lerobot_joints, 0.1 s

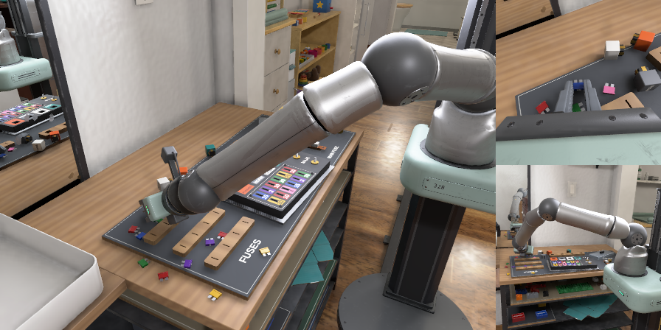R joints 17 71 -40 78 -35 30 -66, 444 -568 31, -27 -77 -58, -93 36 -4, 17. Torso joints 481. Base. Camera 948 -71 521, -77 -41 -49, -47 88 0
{"j1.pos": 17.0, "j2.pos": 71.0, "j3.pos": -39.5, "j4.pos": 78.3, "j5.pos": -35.2, "j6.pos": 29.6, "j7.pos": -66.0, "grip.pos": 15, "t1.pos": 480.9, "forward.pos": 0.0, "left.pos": 0.0, "turn_left.pos": 0.0}

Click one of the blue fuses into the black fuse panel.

{"j1.pos": 18.8, "j2.pos": 64.6, "j3.pos": -37.3, "j4.pos": 82.1, "j5.pos": -33.1, "j6.pos": 26.9, "j7.pos": -66.3, "grip.pos": 0, "t1.pos": 480.9, "forward.pos": -0.1, "left.pos": 0.0, "turn_left.pos": 0.0}
